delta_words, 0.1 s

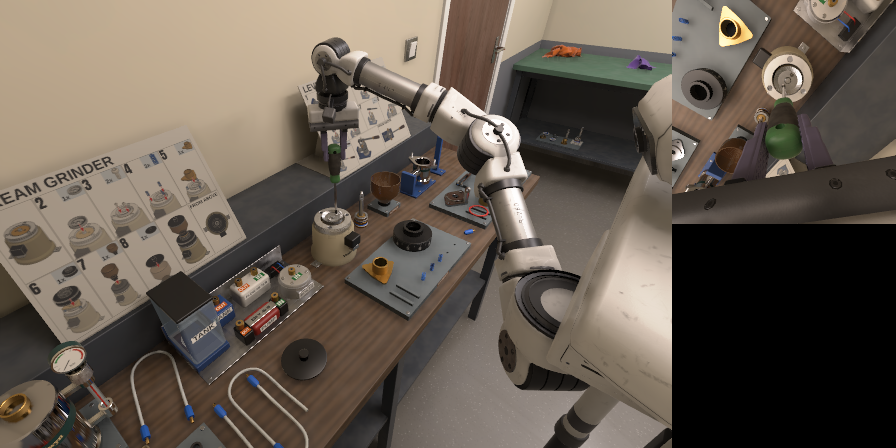R -14 412 817, 0 100 1, -99 0 -15, 31. Base. Camera 697, -1 61 79, 100 2 0

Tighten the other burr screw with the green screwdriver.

R right 0 tipnear 1 cw 1 close 9 B500500500
